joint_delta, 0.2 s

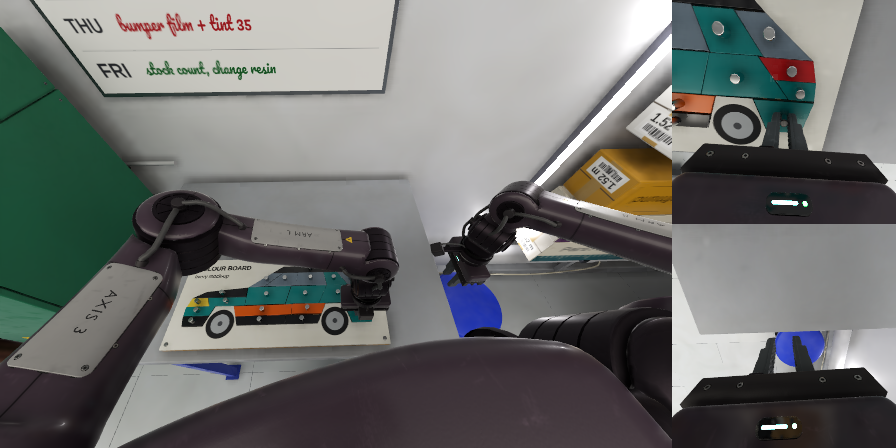R joints 101 98 -121 124 -74 -13 -143, 292 -400 62, -1 0 -100, 98 -21 -1, 24. L joints 82 -16 -110 88 -72 -7 -1, 287 -140 22, 0 0 -100, -27 -96 0, 11. Torso joints 806. Base. Camera 126 -25 647, 58 -17 -79, -28 -96 0

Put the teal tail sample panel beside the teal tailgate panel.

R500500500500500500500500 L499499499498501500499513 B500500500
